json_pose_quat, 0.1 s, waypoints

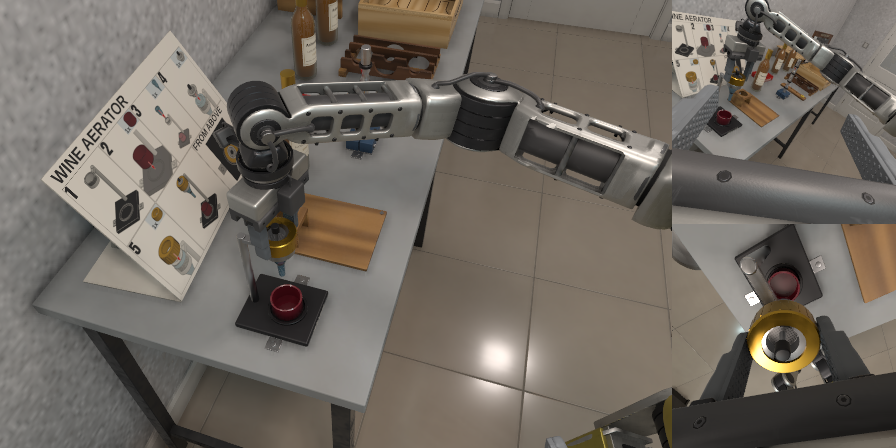R 574 -277 205, -1 0 -100, -47 -88 0, 57. L 370 95 395, 27 -96 -7, -94 -28 19, 110. Base. Camera 452 206 785, 5 -66 -75, -100 -6 -1
{"right": {"position": [0.574, -0.277, 0.205], "rotation": [0.001, 0.970, -0.243, -0.002], "gripper": 0.057}, "left": {"position": [0.370, 0.095, 0.395], "rotation": [0.461, 0.622, -0.384, 0.502], "gripper": 0.110}, "base": [0.000, 0.000, 0.000]}

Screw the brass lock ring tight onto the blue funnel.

{"right": {"position": [0.575, -0.277, 0.205], "rotation": [0.001, 0.780, -0.625, -0.001], "gripper": 0.053}}
